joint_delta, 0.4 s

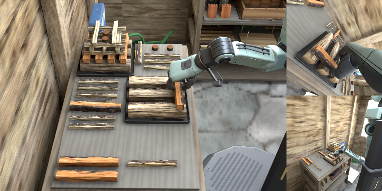R joints -59 -15 130 -30 -85 11, 346 243 93, 20 -28 -94, 81 59 0, 12, tips 20 35 149, 20 79 150, 8 54 76, -13 52 67. Torso joints 712. Base. Camera -137 1154 1015, 42 -59 -69, -81 -59 1

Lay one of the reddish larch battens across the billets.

R500500498500502501507t500495500i500505500m500500500r500499501
